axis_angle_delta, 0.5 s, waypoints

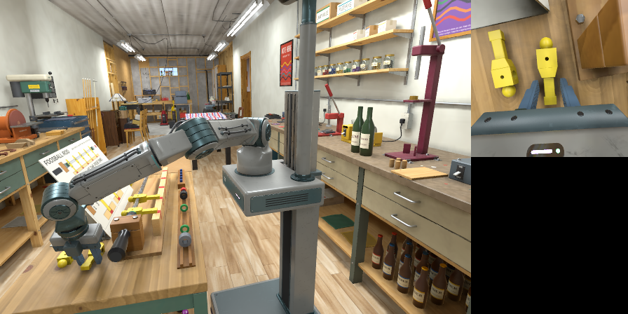R 639 252 6, -6 -34 -94, -98 18 0, 37. Base. Camera 408 988 457, -25 -93 -25, -96 27 -3

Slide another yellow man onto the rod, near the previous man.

position: 0.0 0.0 1.1; gripper: 0.0
base: 0.0 0.0 0.0
